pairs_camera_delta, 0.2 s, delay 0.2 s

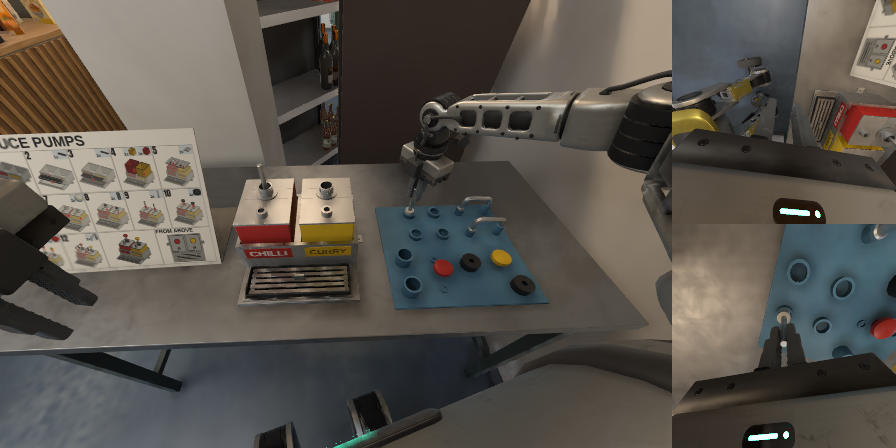R 202 -76 630, 0 66 75, 54 63 -56, 9. L -261 85 238, 0 66 75, 10 -75 66, 22. Base. Head -17 49. Camera 1266, 0 -66 -75

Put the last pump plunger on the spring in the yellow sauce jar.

R: position x=-8 y=-35 z=-43 rotation rx=+0.0 ry=+0.0 rz=+0.0 grip=-9
